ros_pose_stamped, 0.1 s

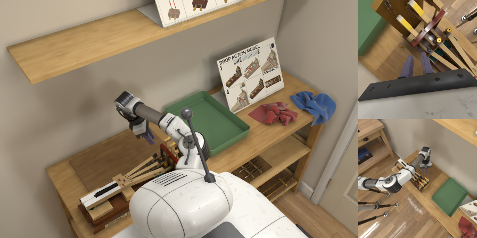R 758 -291 1033, -24 -33 -91, -83 56 2, 22. Base. Camera -117 219 2093, 59 -44 -68, -59 -81 1
pose: {position: {x: 0.7585, y: -0.2910, z: 1.0327}, orientation: {x: 0.458, y: -0.864, z: 0.089, w: 0.188}}
gripper: {position: 0.0215}
base: {forward: 0.0000, left: 0.0000, turn_left: 0.000}

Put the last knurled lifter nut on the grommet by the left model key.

pose: {position: {x: 0.7837, y: -0.3089, z: 1.0097}, orientation: {x: 0.473, y: -0.833, z: 0.136, w: 0.253}}
